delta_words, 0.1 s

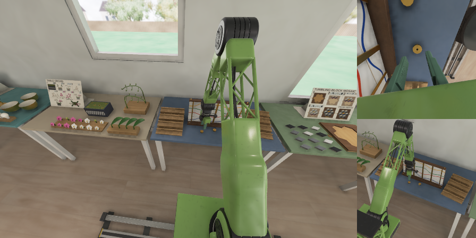R 216 771 699, 0 100 0, 21 0 -98, 42. Base. Camera 1588, 0 70 72, 100 0 0

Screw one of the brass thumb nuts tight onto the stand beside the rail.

R left 3 down 34 near 2 tipaway 0 B500500500
